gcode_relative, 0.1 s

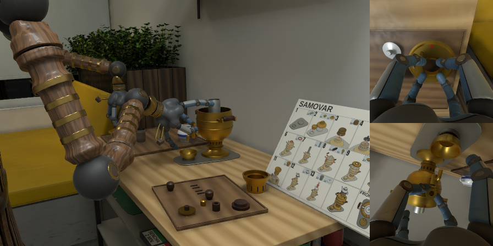R 661 17 143, 86 19 -48, 5 89 45, 22, tips 0 -20 178, 115 0 177, 0 22 178, -116 0 176. L 520 509 70, 0 0 -100, -68 73 0, 42, tips 0 30 176, 32 1 177, 0 -32 176, -33 1 177. Base. Camera 38 -1150 451, 44 87 -22, 89 -46 -4

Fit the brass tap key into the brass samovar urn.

T1 G91 G1 X0.0 Y0.0 Z0.0 A0.0 B0.0 C0.0 S8.1
T1 M100 (thumb) 0.0 -5.8 3.1
T1 M100 (middle) 0.0 8.1 4.0
T2 G91 G1 X5.3 Y-9.4 Z18.0 A0.0 B0.0 C0.0 S27.3
